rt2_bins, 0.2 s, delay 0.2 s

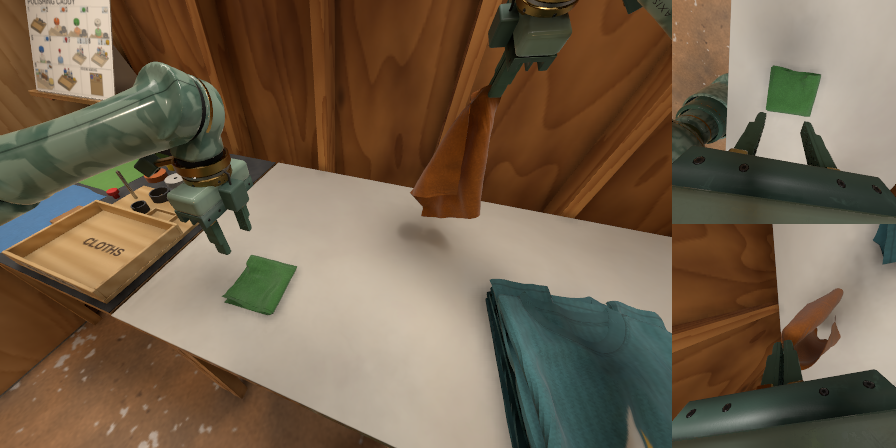R 627 -270 1204, 47 -16 -87, -86 13 -49, 3. L 471 178 1009, 0 0 -100, 94 -34 0, 49. Base. Head 0 43. Camera 179 0 1307, 73 0 -68, 0 -100 0

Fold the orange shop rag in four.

0 128 128 128 128 128 128 255 128 128 128 128 128 128 141 128 128 128 128 128
